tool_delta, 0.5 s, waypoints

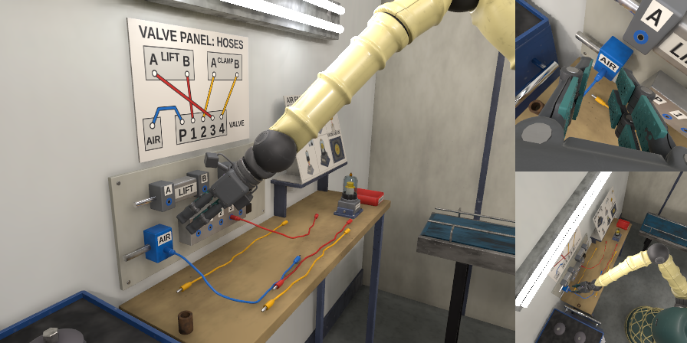R -139 285 733, -75 65 13, 17 0 98, 32. Camera 485, 0 24 97, 100 0 0

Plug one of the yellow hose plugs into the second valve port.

R436545583554521461500
